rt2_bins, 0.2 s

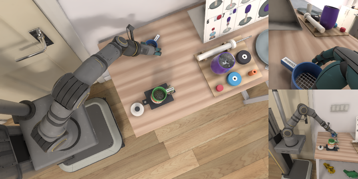R 566 211 829, 37 35 -86, 68 -73 0, 74, tips 13 -4 105, 18 83 105, 3 83 105. Base. Camera 349 -93 1819, 7 15 -99, 92 -39 0

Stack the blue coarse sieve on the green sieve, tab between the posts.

0 128 128 128 128 128 128 20 128 128 128 128 128 128 128 128 128 128 128 128
